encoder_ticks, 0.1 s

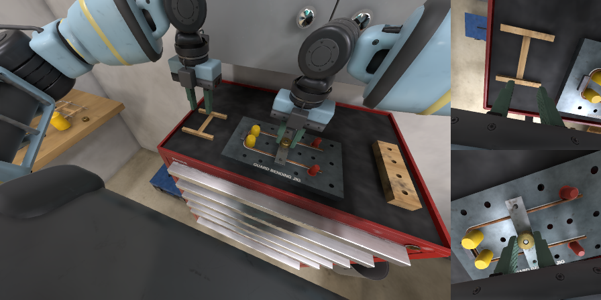R joints 135 14 -99 89 107 -86 80, 498 -22 53, 0 0 -100, -12 -99 0, 26. L joints 127 45 -81 102 100 -103 56, 497 224 94, 1 0 -100, -5 -100 0, 38. Torso joints 404. Base. Camera 186 28 343, 59 23 -77, 37 -93 0
3586,2213,920,3065,3271,1069,2954,26,3492,2555,1123,3206,3188,871,2687,38,404,0,0,2048

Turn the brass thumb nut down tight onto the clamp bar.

3610,2213,892,3068,3298,1094,3242,0,3492,2555,1123,3207,3188,871,2688,38,403,0,0,2048
